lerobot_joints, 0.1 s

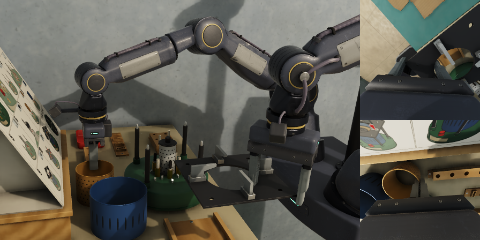R joints -13 64 -11 46 -11 73 11, 652 -132 71, 0 0 -100, 0 -100 0, 2. L joints -24 4 -23 115 -20 64 57, 358 253 181, -1 0 -100, 72 -69 0, 75. Torso joints 474. Base. Camera 720 825 546, -27 -90 -35, -96 27 5
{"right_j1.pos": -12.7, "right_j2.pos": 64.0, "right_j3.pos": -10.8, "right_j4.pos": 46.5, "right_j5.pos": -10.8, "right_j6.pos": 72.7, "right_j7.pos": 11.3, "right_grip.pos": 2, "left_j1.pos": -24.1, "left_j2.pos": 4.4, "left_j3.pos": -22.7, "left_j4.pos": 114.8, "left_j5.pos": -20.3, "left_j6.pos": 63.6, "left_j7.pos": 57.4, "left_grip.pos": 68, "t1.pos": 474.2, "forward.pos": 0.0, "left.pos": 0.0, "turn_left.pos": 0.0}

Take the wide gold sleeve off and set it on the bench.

{"right_j1.pos": -12.8, "right_j2.pos": 64.1, "right_j3.pos": -10.8, "right_j4.pos": 46.4, "right_j5.pos": -10.8, "right_j6.pos": 72.8, "right_j7.pos": 11.4, "right_grip.pos": 15, "left_j1.pos": -24.1, "left_j2.pos": 3.9, "left_j3.pos": -22.7, "left_j4.pos": 114.9, "left_j5.pos": -20.1, "left_j6.pos": 63.4, "left_j7.pos": 57.1, "left_grip.pos": 59, "t1.pos": 474.3, "forward.pos": 0.0, "left.pos": 0.0, "turn_left.pos": 0.0}
